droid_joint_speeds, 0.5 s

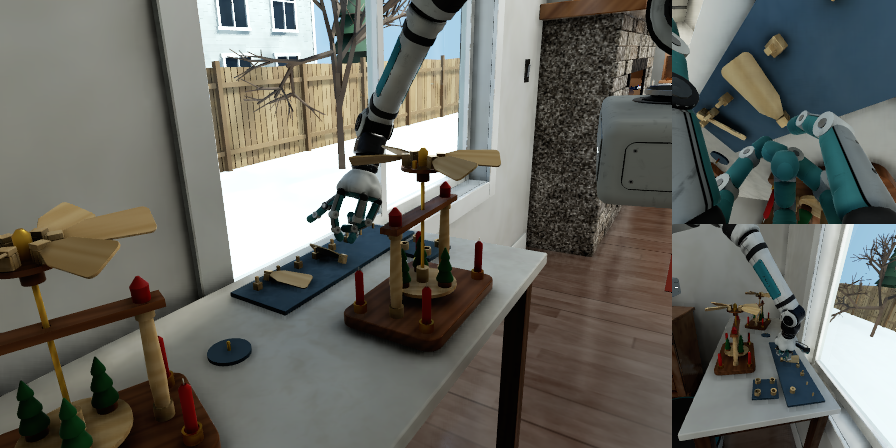R joints 26 63 80 33 48 142, 629 -168 68, 10 41 -91, -97 23 0, 90, tips 0 -124 123, 19 -6 147, -8 -10 124, 13 -17 93, -19 -6 147. Torso joints 744. Base. Camera 178 709 423, 46 -83 -31, -88 -46 -5

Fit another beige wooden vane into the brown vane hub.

[-0.06, 0.06, -0.02, -0.06, -0.09, 0.10, 0.43, 0.000, 0.000, 0.000, 0.000, 0.000, 0.000, 0.000, 0.000, 0.000, 0.000, 0.000, 0.000, 0.000, 0.000, 0.000, 0.000, 0.000, 0.000, 0.000]
